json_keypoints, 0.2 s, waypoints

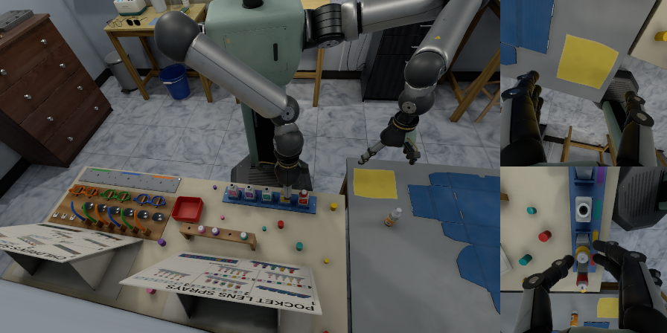R 492 68 857, 0 0 -100, -99 11 0, 28, tips 0 -24 145, 23 22 146, 0 22 147, -23 102 130. L 419 393 890, -1 0 -100, 4 -100 0, 126, tips 0 76 145, 23 -74 147, 0 -74 147, -23 -74 147. Base. Camera 916 24 1557, -60 -9 -79, 1 99 -12
{"right": {"points": [492.3, 68.9, 977.2, 515.9, 65.8, 857.2, 468.3, 71.0, 857.3], "thumb": [0.0, -23.8, 144.8], "index": [23.0, 21.7, 146.4], "middle": [0.0, 21.9, 146.5], "ring": [-23.0, 101.5, 129.9]}, "left": {"points": [419.3, 392.4, 1009.7, 421.8, 319.9, 889.3, 415.3, 465.8, 890.0], "thumb": [0.0, 75.7, 144.9], "index": [23.0, -74.0, 146.6], "middle": [0.0, -74.0, 146.6], "ring": [-23.0, -74.0, 146.5]}, "base": [0.0, 0.0, 0.000]}

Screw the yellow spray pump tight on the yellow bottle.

{"right": {"points": [489.0, 67.6, 977.6, 510.2, 77.1, 857.5, 466.1, 58.4, 857.8], "index": [23.0, 21.2, 146.4], "middle": [0.0, 22.2, 146.6], "ring": [-23.0, 101.6, 129.7]}, "left": {"points": [419.3, 392.5, 1009.7, 421.8, 320.0, 889.4, 415.3, 465.9, 890.0]}, "base": [-0.1, -0.1, 0.000]}
